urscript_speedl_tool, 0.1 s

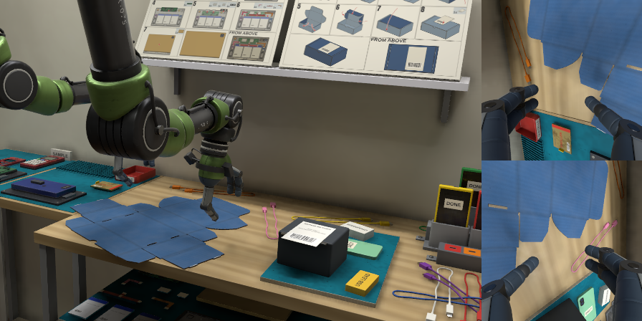R -21 396 1172, 21 87 45, 49 -49 72, 69, tips 0 -44 144, 12 43 145, -12 43 145. L -268 396 1411, 32 88 35, -49 47 -73, 70, tips 0 44 144, 12 -43 145, -12 -43 145. Base. Camera 1308, 1 24 97, 100 -5 0

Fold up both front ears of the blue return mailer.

speedl(in_tool([0.000, -0.059, 0.123, 0.11, -0.03, 0.00]), a=5) # right
rq_move(114) # right
set_thumb([0.000, 0.000, 0.000]) # right
set_index([0.000, 0.000, 0.000]) # right
set_middle([0.000, 0.000, 0.000]) # right
speedl(in_tool([-0.016, 0.064, 0.126, -0.05, -0.05, 0.03]), a=5) # left
rq_move(113) # left
set_thumb([0.000, 0.000, 0.000]) # left
set_index([0.000, 0.000, 0.000]) # left
set_middle([0.000, 0.000, 0.000]) # left
set_base([0.000, 0.000, 0.00])
